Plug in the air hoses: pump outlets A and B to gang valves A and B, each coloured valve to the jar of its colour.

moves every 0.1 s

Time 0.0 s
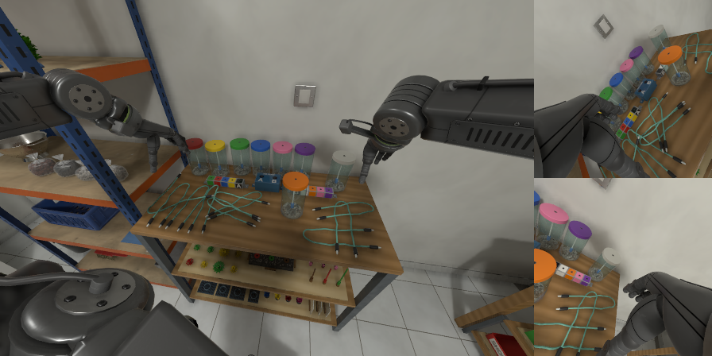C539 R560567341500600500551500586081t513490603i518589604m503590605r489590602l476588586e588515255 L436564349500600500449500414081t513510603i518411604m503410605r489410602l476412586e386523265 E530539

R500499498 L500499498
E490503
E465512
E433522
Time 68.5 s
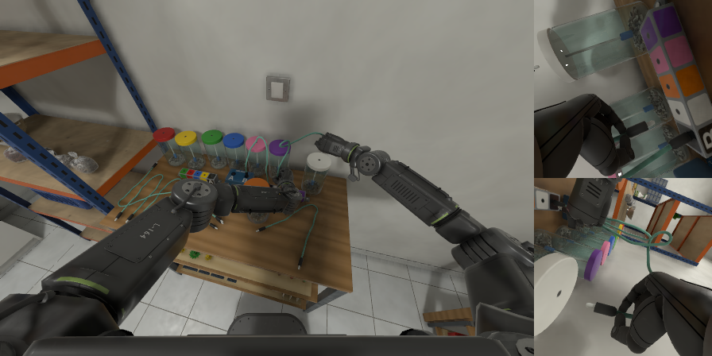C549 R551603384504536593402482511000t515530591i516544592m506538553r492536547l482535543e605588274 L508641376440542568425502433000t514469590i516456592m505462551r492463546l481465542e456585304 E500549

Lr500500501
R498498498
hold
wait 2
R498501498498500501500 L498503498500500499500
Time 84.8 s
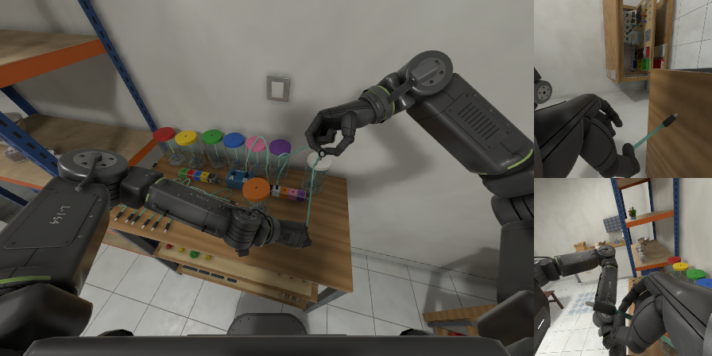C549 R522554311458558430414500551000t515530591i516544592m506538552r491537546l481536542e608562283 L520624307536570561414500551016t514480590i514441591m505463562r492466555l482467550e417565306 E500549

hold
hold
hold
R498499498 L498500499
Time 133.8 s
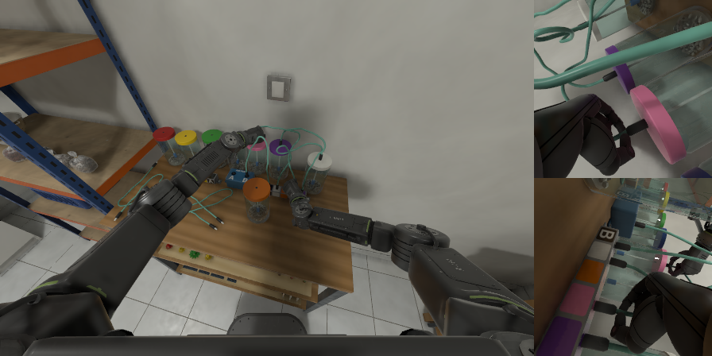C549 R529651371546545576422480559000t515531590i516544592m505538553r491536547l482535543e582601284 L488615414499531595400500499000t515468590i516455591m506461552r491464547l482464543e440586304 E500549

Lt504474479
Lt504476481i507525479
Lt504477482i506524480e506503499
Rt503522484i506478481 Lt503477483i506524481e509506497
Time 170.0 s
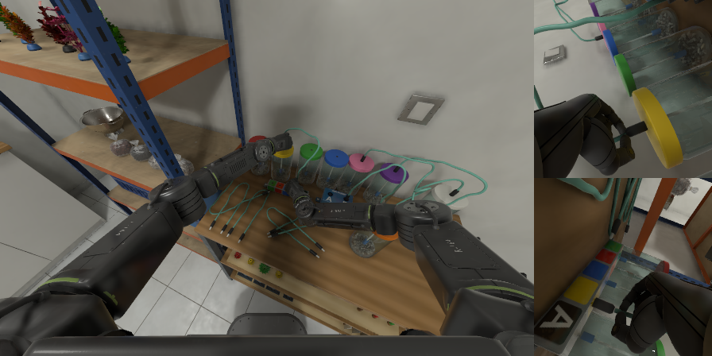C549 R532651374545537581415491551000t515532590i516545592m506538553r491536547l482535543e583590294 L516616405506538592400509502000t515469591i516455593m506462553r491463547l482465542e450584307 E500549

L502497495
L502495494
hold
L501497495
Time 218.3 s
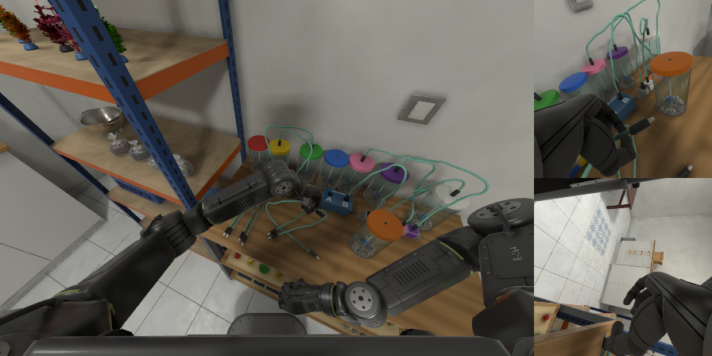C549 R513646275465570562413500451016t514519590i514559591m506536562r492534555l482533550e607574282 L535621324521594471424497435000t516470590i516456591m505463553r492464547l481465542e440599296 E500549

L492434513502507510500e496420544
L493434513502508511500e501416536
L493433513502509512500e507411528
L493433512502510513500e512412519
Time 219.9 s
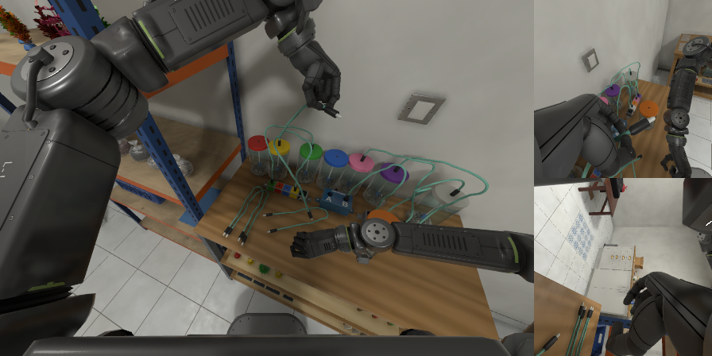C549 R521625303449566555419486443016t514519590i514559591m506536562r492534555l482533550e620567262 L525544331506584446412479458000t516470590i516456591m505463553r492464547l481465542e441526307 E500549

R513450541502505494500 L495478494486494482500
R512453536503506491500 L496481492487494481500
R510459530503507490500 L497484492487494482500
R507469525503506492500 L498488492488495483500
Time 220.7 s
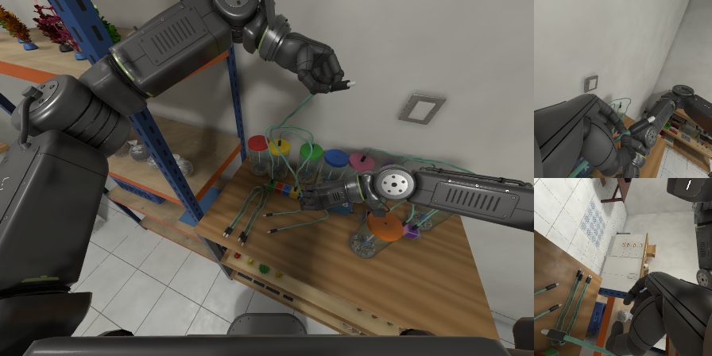C549 R527604322464570562413500450016t514519590i514559591m506536562r492534555l482533550e620553266 L525534326539560430413499451000t516470590i516456591m505463553r492464547l481465542e429536308 E500549

Lt501483490i504518487
Lt501486492i504516489m500499499
Lm500500501l500501500
hold
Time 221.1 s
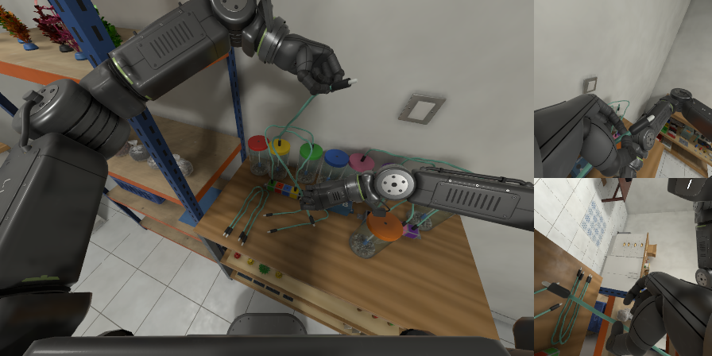C549 R527604322465570562413500450016t514519590i514559591m506536562r492534555l482533550e620553266 L525534326541558429413500450000t516471590i516457592m505461551r491463546l481464542e428537309 E500549

Lr500500501l501501501
hold
hold
L498500498
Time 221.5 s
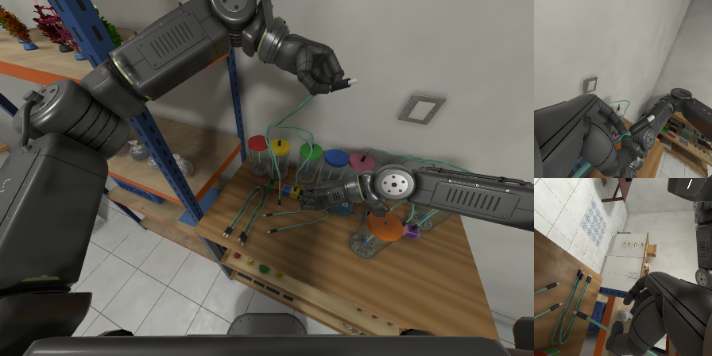C549 R527604322465570562413500450016t514519590i514559591m506536562r492534555l482533550e620553266 L525534326541558429413500450000t516471590i516457592m505462552r491463547l482465542e428537309 E500549

hold
hold
hold
hold
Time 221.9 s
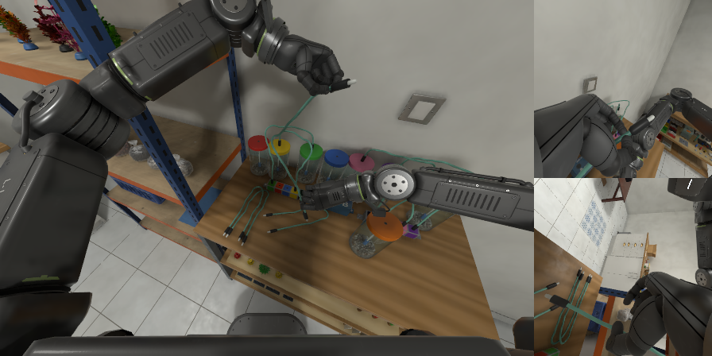C549 R527604322465570562413500450016t514519590i514559591m506536562r492534555l482533550e620553266 L525534326541558429413500450000t516471590i516457592m505462552r491463547l482465543e428537309 E500549

hold
hold
hold
hold
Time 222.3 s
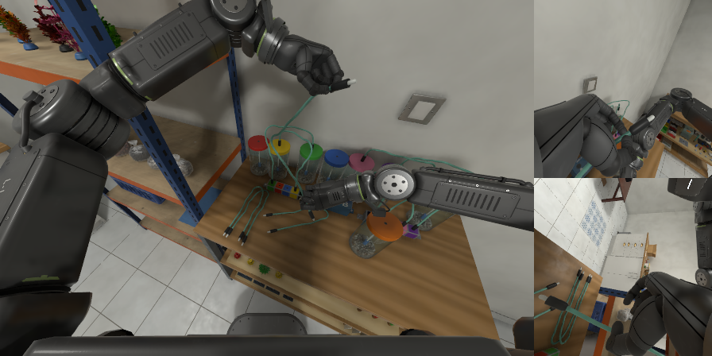C549 R527604322465570562413500450016t514519590i514559591m506536562r492534555l482533550e620553266 L525534326541558429413500450000t516471590i516457592m505462552r491463547l482465543e428537309 E500549

hold
hold
hold
hold
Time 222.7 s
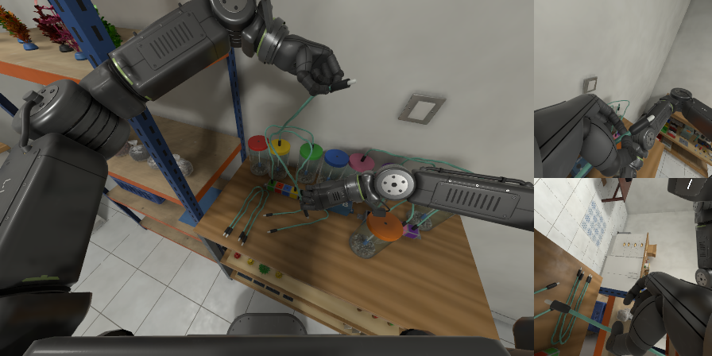C549 R527604322465570562413500450016t514519590i514559591m506536562r492534555l482533550e620553266 L525534326541558429413500450000t516471590i516457592m505462552r491463547l482465543e428537309 E500549

hold
hold
hold
hold
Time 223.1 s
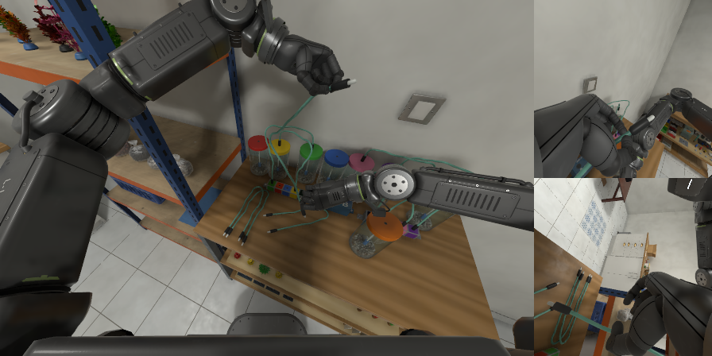C549 R527604322465570562413500450016t514519590i514559591m506536562r492534555l482533550e620553266 L525534326541558429413500450000t516471590i516457592m505462552r491463547l482465543e428537309 E500549

hold
hold
hold
hold
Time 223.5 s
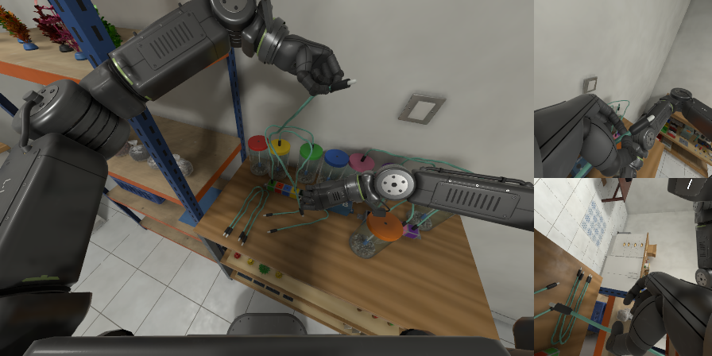C549 R527604322465570562413500450016t514519590i514559591m506536562r492534555l482533550e620553266 L525534326541558429413500450000t516471590i516457592m505462552r491463547l482465543e428537309 E500549

hold
hold
hold
hold
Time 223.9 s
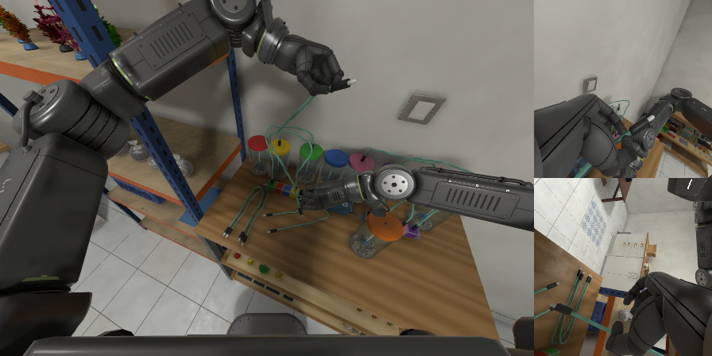C549 R527604322465570562413500450016t514519590i514559591m506536562r492534555l482533550e620553266 L525534326541558429413500450000t516471590i516457592m505462552r491463547l482465543e428537309 E500549

hold
hold
hold
hold
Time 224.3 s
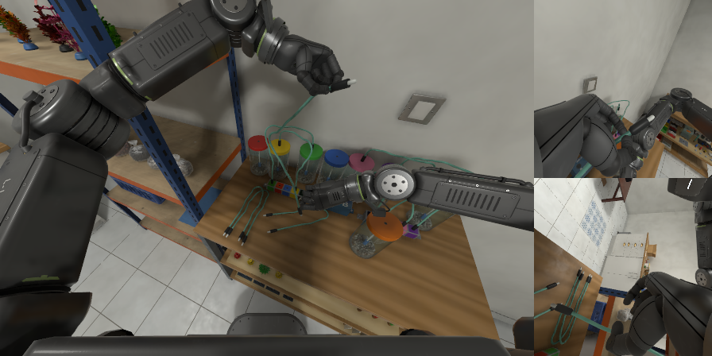C549 R527604322465570562413500450016t514519590i514559591m506536562r492534555l482533550e620553266 L525534326541558429413500450000t516471590i516457592m505462552r491463547l482465543e428537309 E500549

hold
hold
R497502499500503498500
R496505499501507496500
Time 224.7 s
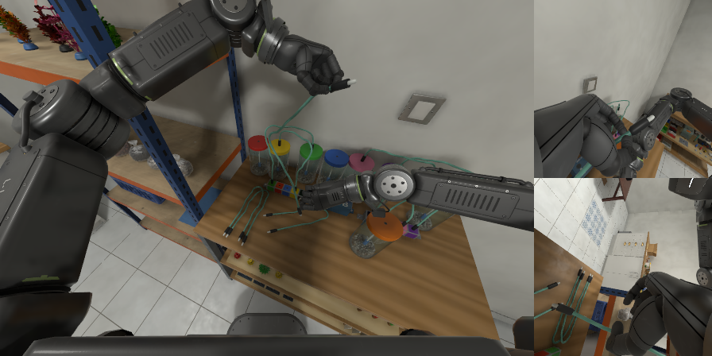C549 R527604322466570563413501451016t514519590i514559591m506536562r492534555l482533550e620553266 L525534326541558429413500450000t516471590i516457592m505462552r491463547l482465543e428537309 E500549

R493509499502511494500
R492511498503513493500
R490512498504514492500
R490512499504515492500
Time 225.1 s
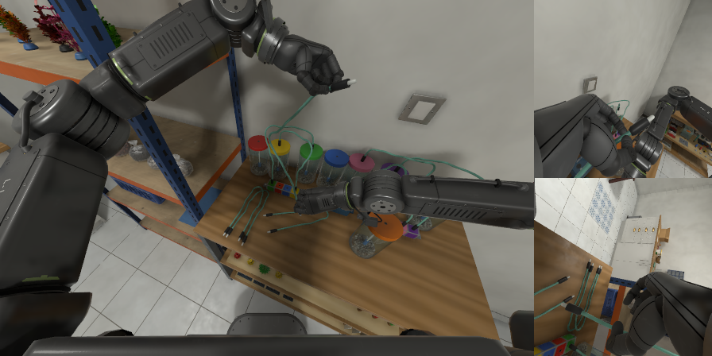C549 R526609322483571569407511466016t514519590i514559591m506536562r492534555l482533550e618552270 L525534326541558429413500450000t516471590i516457592m505462552r491463547l482465543e428537309 E500549

R490512500505517492500
R490512501505517492500
R490512501505517492500
R491512502505517492500
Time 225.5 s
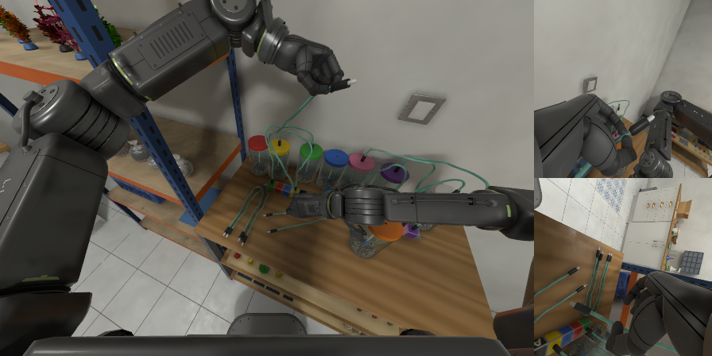C549 R523613323501568573404520482016t514519590i514559591m506536562r492534555l482533550e614559277 L525534326540558429413500450000t516471590i516457592m505462552r491463547l482465543e428537309 E500549

R491513502505517492500
R491513502505516492500
R492512502504514493500
R493511503504513493500
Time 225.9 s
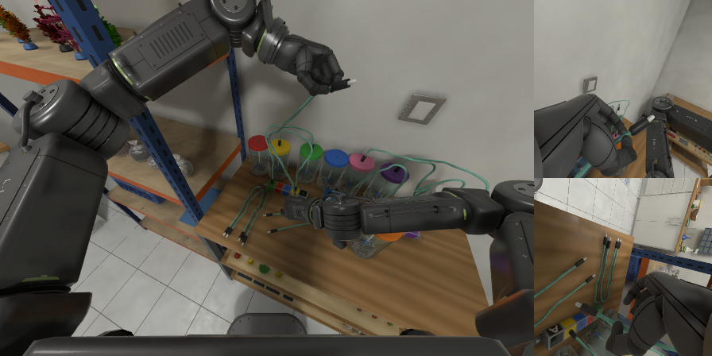C549 R521618324523563574405531504016t514519590i514559591m506536562r492534555l482533550e606566285 L525534326541558429413500450000t516471590i516457592m505462552r491463547l482465543e428537309 E500549

R495509503503510494500
R496507502502508496500
R497504500501505497500
hold
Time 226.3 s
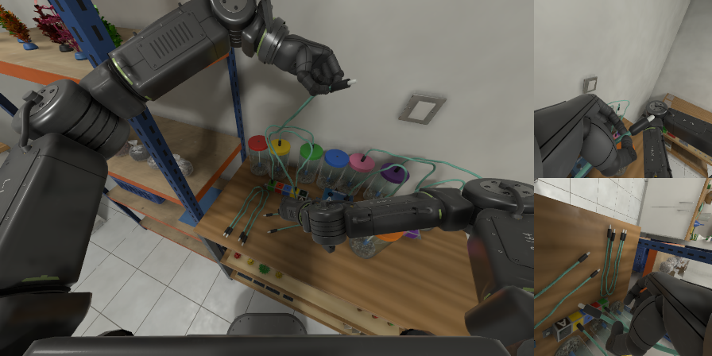C549 R521620325532560573407535513016t514519590i514559591m506536562r492534555l482533550e600570290 L525534326541558429413500450000t516471590i516457592m505462552r491463547l482465543e428537308 E500549

hold
hold
hold
hold
R503510506500500501500t500503500i500497500e502500498
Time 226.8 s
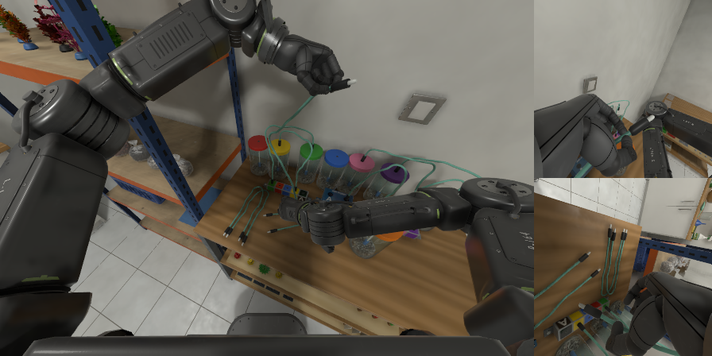C549 R521620325533560573407535513016t514520590i514559591m506536562r492534555l482533550e599570291 L525534326541558429413500450000t516471590i516457592m505462552r491463547l482465543e428537309 E500549

R507519513500500502500t500505500i500495500
R508520518
R506513517i500495500
R503506511t500502500i500495500
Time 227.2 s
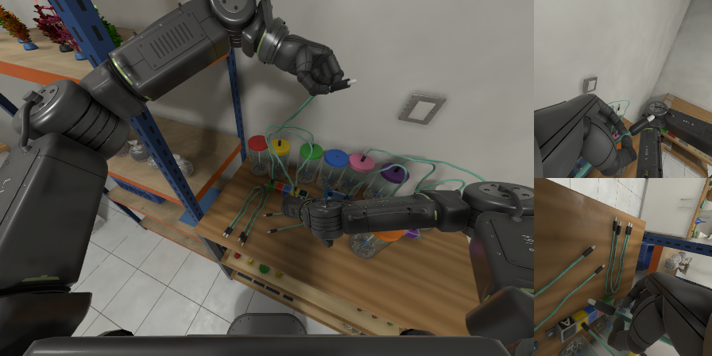C549 R523626331533560573407534514008t514524590i515553592m506536562r492534555l482533550e601571289 L525534326541558429413500450000t516471590i516457592m505462552r491463547l482465543e428537309 E500549

Ri500495500
Rt500502500i500495500
Rt500503500i500495500
Rt500503500i500495500
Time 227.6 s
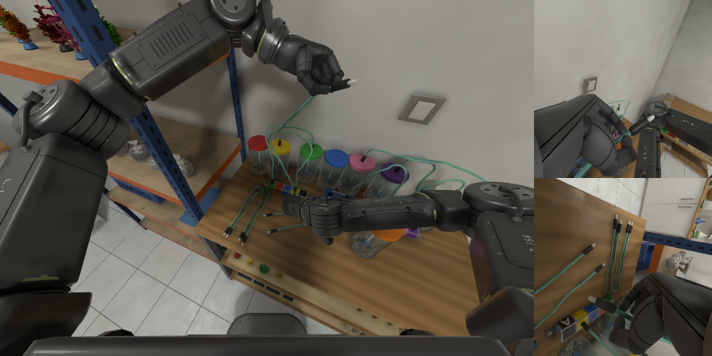C549 R523627332532560573407534513002t514527591i515547592m506536562r492534555l482533550e601571289 L525534326541558429413500450000t516471590i516457592m505462552r491463547l482465543e428537309 E500549

Rt500503500i500495500
Rt500504500i501495499
Rt500504500i501495499
Rt500505499i501495498
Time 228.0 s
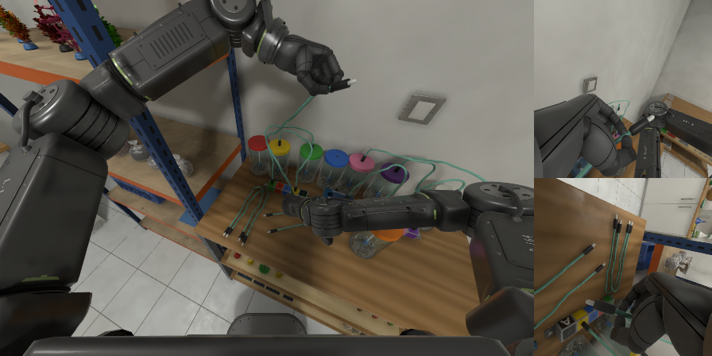C549 R523627332532560573407534514000t514529591i516544593m506536562r492534555l482533550e601571289 L525534326541558429413500450000t516471590i516457592m505462552r491463547l482465543e428537309 E500549

Rt501505497i501495496
Rt502515491i503486489m500500498r500500498l500500498
Rt504523484i505479482m500500497
Rt504524483i506478480r500500498l501500498
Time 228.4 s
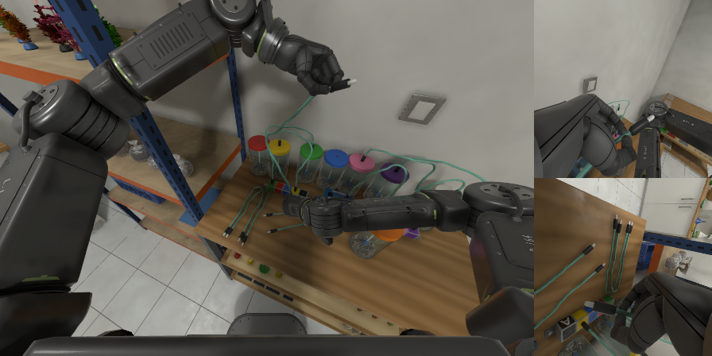C549 R523627332532560573407534514000t515530590i516544592m506537560r492534554l482533548e601571289 L525534326541558429413500450000t516471590i516457592m505462552r491463547l482465543e428537309 E500549

Rm500500497r500500498l501501498
Ri506478481r500500498
Rm500500497r500500498l500500498
Rr500500498l500500498
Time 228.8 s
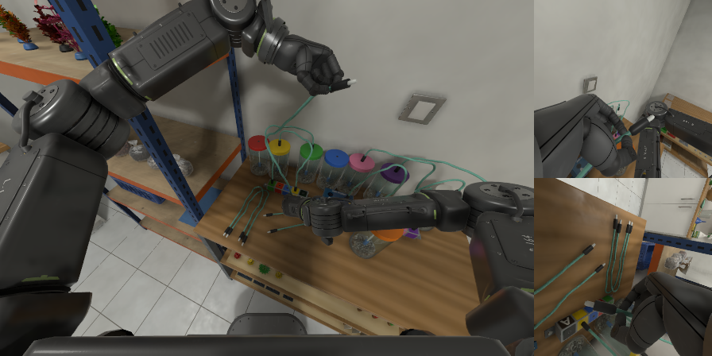C549 R523627332532560573407534514000t515531590i516544591m506537557r492534551l482533546e601571289 L525534326541558429413500450000t516471590i516457592m505462552r491463547l482465543e428537309 E500549

Rm500500497r500500498
Rr500500498l500500498
R500499499m500500498r500500498l500501498 L499500498501500501500
R502499498m500501498r500501498 L498500499504502503500
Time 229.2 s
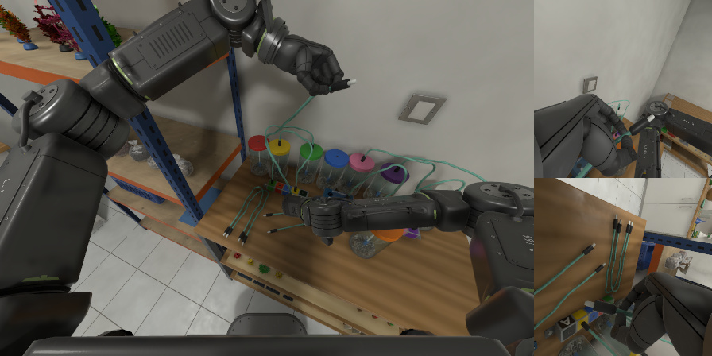C549 R523626332532560573407534514000t515531590i516544591m506537554r492534549l482534544e601571289 L525534326540558429413500451000t516471590i516457592m505462552r491463547l482465543e428537308 E500549

R504498497 L497500501508504505500
R506498497r500501499l500501499 L496502504513507508500
R506497498501501501500 L496504506516509510500
R505497498r500501499 L497505507518510511500
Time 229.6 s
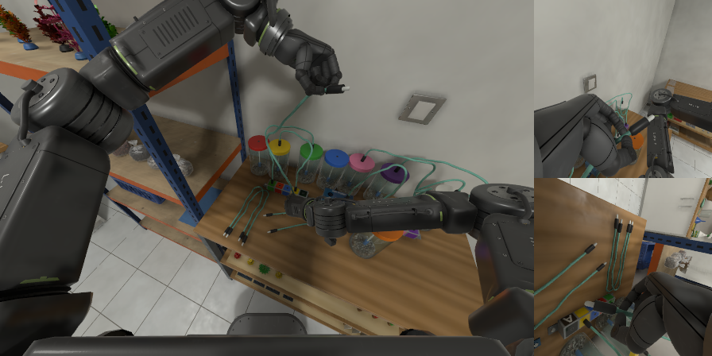C549 R525626332533560573407533514000t515531590i516544591m506538553r492535548l482535543e603570287 L524536328528572436409499458000t516471590i516457592m505462552r491463547l482465543e431534308 E500549

R504497499 L498505507518510511500e518478496
R503497499 L499505507519510511500t501483491i504516488m500500501e518475494
R503497499501500501500 L499506507519510511500t501480488i504518485e518473493
R502496499 L499507508519510510500t502478485i505520482e518477493
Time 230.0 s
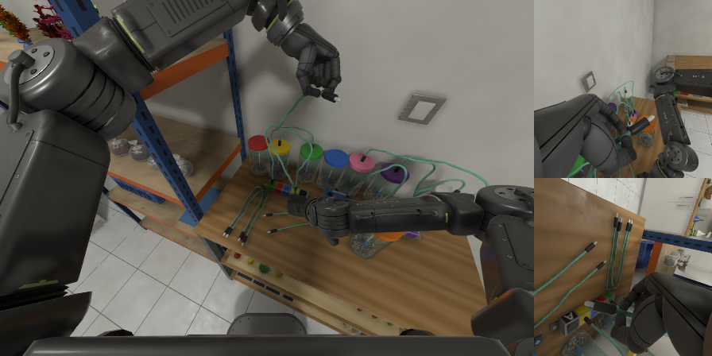C549 R526625331532560573407532515000t515531590i516544591m506538553r492536547l482535542e604570286 L523538331514585449406496467000t516471590i516457592m505462552r491463547l482465543e437526307 E500549

R502496500 L499507508519510510500t503476482i506522479e517484495
R502497501501501501500 L499508509519511510500t503474480i506524476e517491497
R501497501 L499509509519511510500t503473480
R501497501 L499509510519511510500t502477484i505522481m500500499r500500499
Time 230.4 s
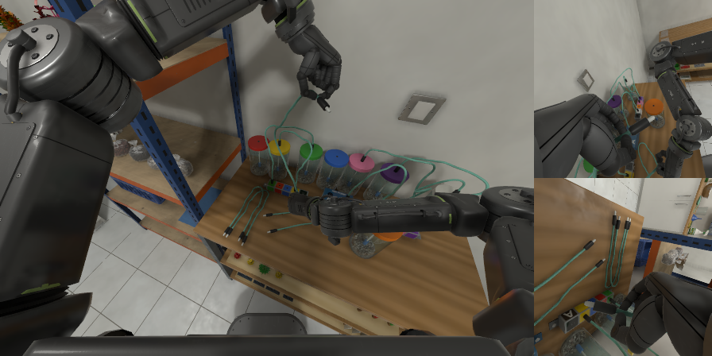C549 R527624332532560574406531516000t515531590i516544591m506538553r492536547l482535542e605569285 L523542336496596471403490479000t516470590i516457592m505462553r491463547l482465543e442522305 E500549

R501497500 L499510509519510510500t501481488i504519485m500500498r500499498l500499499
R501497500501500500500 L499510510519510509500t501485492i504515489m500500499
R500497500501501501500 L499510510519511509500r500500499
R500497501 L499510511520511508500m500500501r500501500l500501501
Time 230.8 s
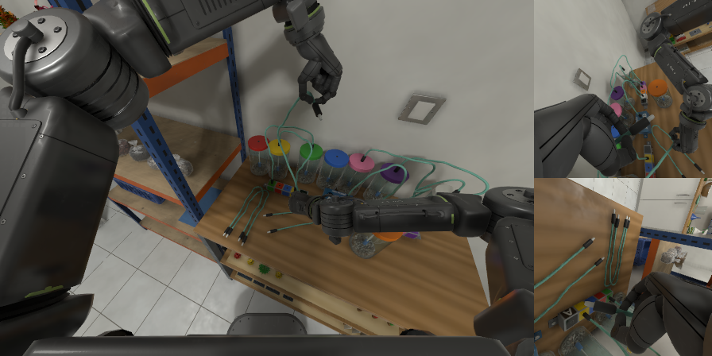C549 R528623333532559574406530516000t515531590i516544591m506538553r492536547l482535542e605569285 L522546341483598495402483489000t516471591i516457592m505462551r491463546l481464541e446520305 E500549

R500497501501501501500 L498511512520511508500
R499497501 L498512512520511508500r500500501
R499498501 L498512513519511508500
R498498502501501501500 L498513514519511508500e501498498
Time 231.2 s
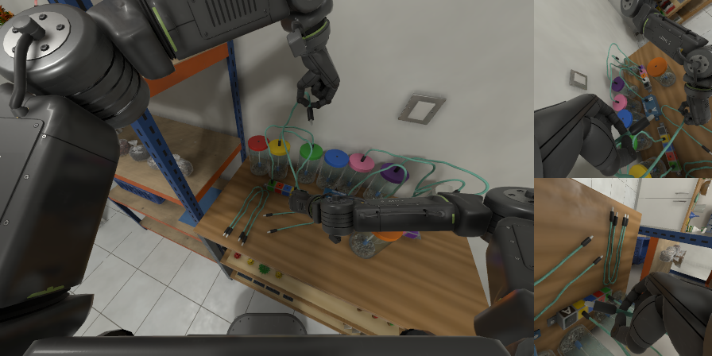C549 R528623333532559574406529517000t515531590i516544591m506538553r492536547l482535542e606569285 L522550346475595520403475496000t516471591i516457592m505462552r491464547l481465543e447519304 E500549

R498498502 L497514515520511507500e499498499
R498498502501501501500 L497514515520511507500
R498498502501501501500 L496514517520512506500t501484491i504516488
R497499503502501502500 L496515519520511505500t501485491i504515489
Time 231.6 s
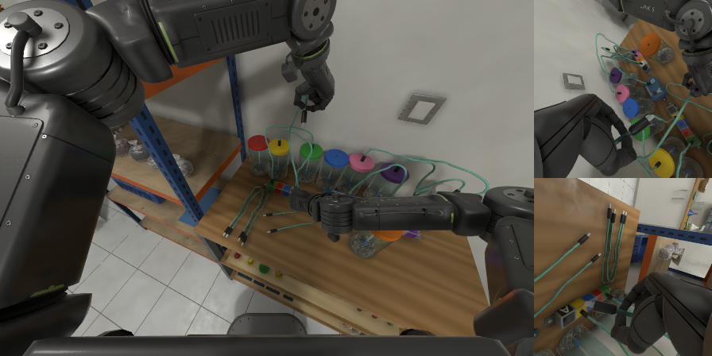C549 R528622335532559574406528519000t515531590i516544591m506538553r492536547l482535542e605569285 L521555354472585545405468503000t516471591i516457592m505462552r491464547l481465543e446518304 E500549

R496500503 L495516521521511505500
R496500503502501502500 L494517523521511504500
R495501504502501502500 L493518525521511503500
R493502505502501502500 L491520529522509502500e488510504
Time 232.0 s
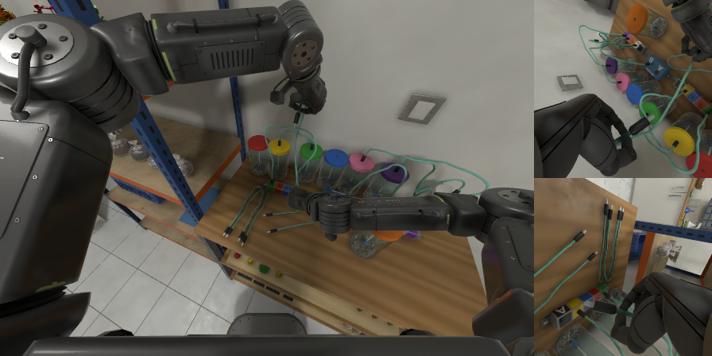C549 R526623336532558575405525521000t515531590i516544591m506538553r492536547l482535542e605570285 L520560363476570567408462506000t516471591i516457592m505462552r491464547l481465543e443521305 E500549

R491504507503501503500 L490522535522507500500t501484491i504516488e488513505
R489506509504502504500 L487524542522505497500e488518507
R487509511504503505500 L484525549521501494500t501481488i504518485e489524508
R485512513505503505500 L481524553519495491500t502478485i505521482
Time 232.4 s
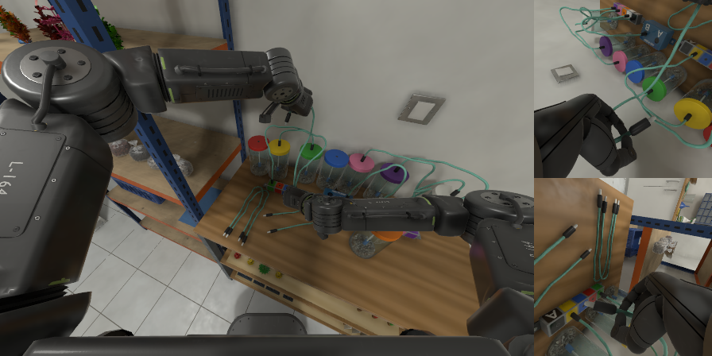C549 R523625340531557576405519524000t515531590i516544591m506538553r492536547l482535542e602574287 L516568379481551584406465500000t516471591i516457592m505462552r491464547l481465543e439526307 E500549

R483514515506503506500 L478522555516490489500t503476483i506522479
R481516518506503507500 L476519554513486488500t503473480i506524476
R480518522507504509500 L473517552509485489500t504472477i507525473
R480521527509505510500e476527505 L468514551506488492500
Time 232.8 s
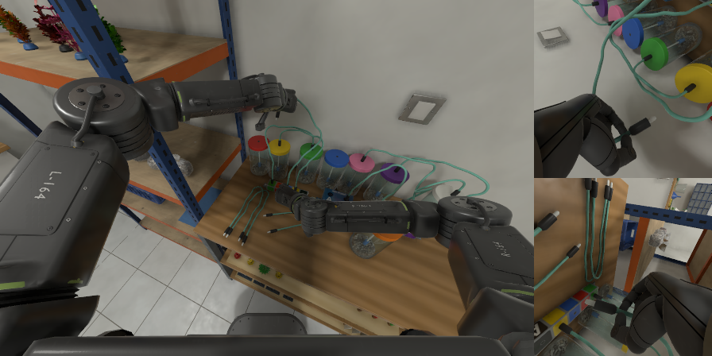C549 R517631347530553579405509530000t515531590i516544591m506538553r492536547l482535542e596581289 L508575398474542587404478482000t516470590i516457592m505462552r491464547l481465543e439537310 E500549

R480522534511506512500e473529504 L463515549503492495500
R481521545512506514500e469531503 L460517545
R486517553513507515500e468530502 L460523537
R493511559513506515500e469525502 L464534524
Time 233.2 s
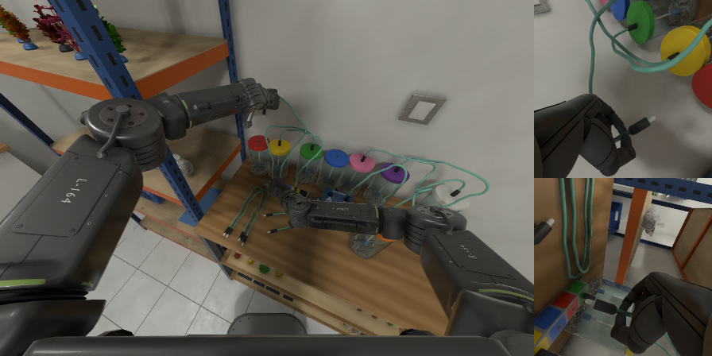C549 R511638363528547584408489537000t515531590i516544591m506538553r492536547l482535542e586591290 L495582413471542586404481478000t516469590i516456592m505462552r491464547l481465543e442545311 E500549

R500505556511505513500e472518503 L472543513501499499500
R505501546507503508500e479509505 L482547503t504474478i507526474
R507500532e485503505 L491544498t503477483i506524479r500500499
R506500520e491500504 L496537496t502481487i505521484m500500499r500499498l500499499
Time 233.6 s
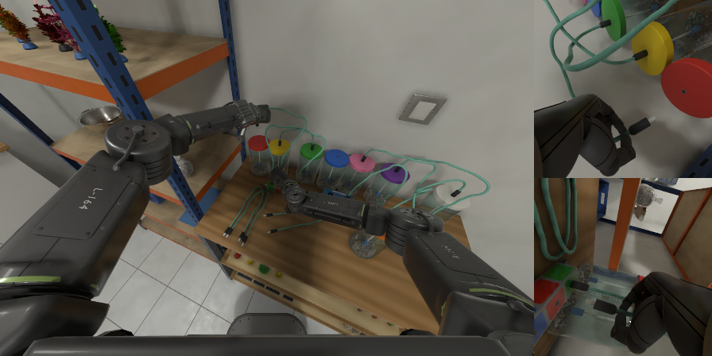C549 R513639379527543586411478539000t515531590i516544591m506538553r492536547l482535542e579595291 L490597415471541586404482477000t516469590i516456592m505462552r491464546l481465542e442554311 E500549

R504501510e493500503 L499528496t501485491i504517488
Lt501486492i504516489r500499500
Lt501485491r500500501
L500501496m500500501l501501501
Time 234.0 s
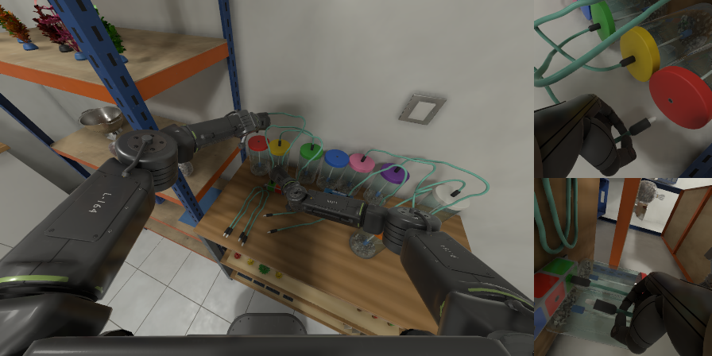C549 R514640381527543586411478539000t515531590i516544591m506538553r492536547l482535542e578595292 L489603415471541586404482477000t516470591i516457592m505462551r492463546l481464542e442559311 E500549

R500499499
hold
hold
hold
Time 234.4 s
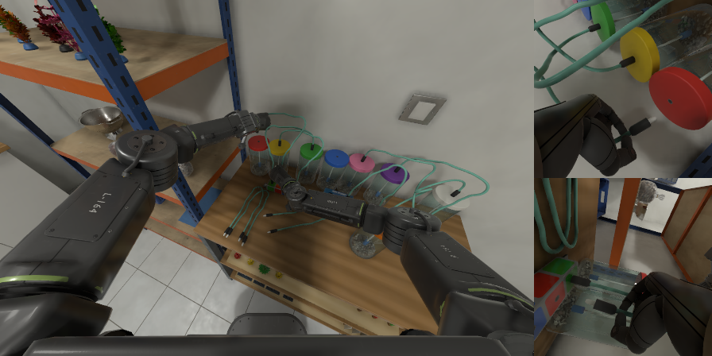C549 R514640381527543586411478539000t515531590i516544591m506538553r492536547l482535542e578596292 L490603415471542586404482477000t516470591i516457592m505462552r492463546l482465542e442559311 E500549

hold
R500498499 L500499496
hold
hold
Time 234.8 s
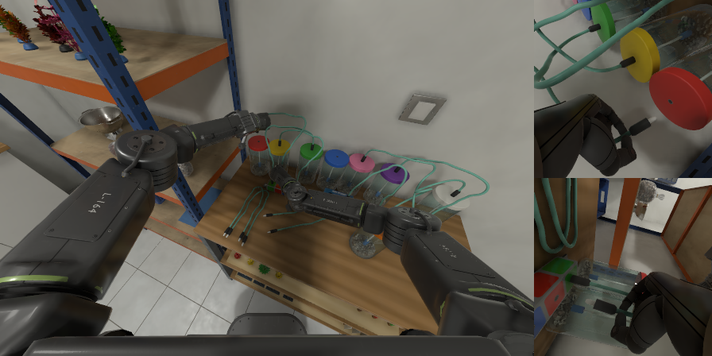C549 R514639381527543586411478539000t515531590i516544591m506538553r492536547l482535542e578595292 L490603415471541586405482477000t516470591i516457592m505462552r492463546l482465542e442559311 E500549

hold
hold
R500502498502500499500 L500501496501500499500
R501505498505500498500 L500503496503500497500
